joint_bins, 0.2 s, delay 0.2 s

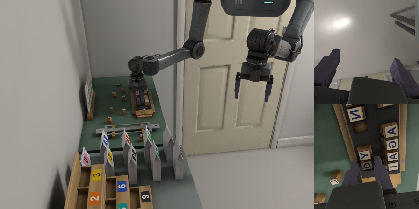R joints 3 2 38 87 59 -90 59, 297 -528 57, 0 0 -100, -42 91 0, 28. L joints 34 -14 -17 78 -3 -115 25, 565 29 291, 0 0 -100, 0 -100 0, 94. Torso joints 669. Base. Camera 1543 -14 773, -83 -27 -48, -30 95 -2

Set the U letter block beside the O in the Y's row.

124 135 120 134 127 118 127 76 128 128 128 128 128 128 128 255 128 128 128 128
